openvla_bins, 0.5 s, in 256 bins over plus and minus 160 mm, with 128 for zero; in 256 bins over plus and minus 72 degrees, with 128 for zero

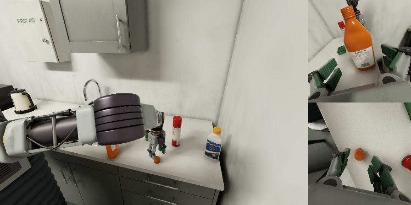R 18 292 794, 2 91 42, 76 -29 58, 62. L -345 199 842, 95 31 1, -13 43 -90, 112. Camera 1576, -1 -91 -42

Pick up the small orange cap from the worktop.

128 159 143 128 128 129 132 128 128 128 128 128 128 255
